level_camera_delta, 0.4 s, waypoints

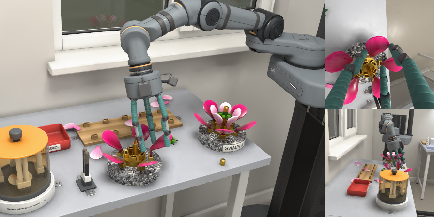R 24 644 1001, 24 93 -29, 87 -34 -36, 63. Base. Camera 746, 3 47 88, 100 -7 0

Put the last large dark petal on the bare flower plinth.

R501506501500501500487 B500500500
